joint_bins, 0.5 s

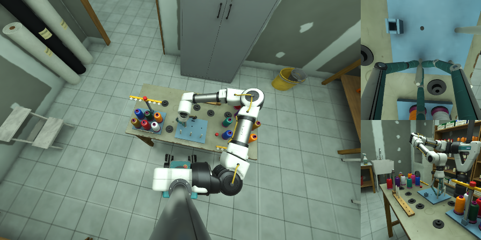R joints 107 25 -119 109 -87 63 118, 424 -8 54, 3 3 -100, -80 60 -1, 6, tips 0 -11 198, 6 4 198, -9 4 199. Torso joints 337. Base. Camera 74 -4 1036, 36 1 -93, 3 -100 0

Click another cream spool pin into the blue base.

134 131 133 131 135 134 126 21 128 114 132 144 138 134 111 139 135 128 128 128 128
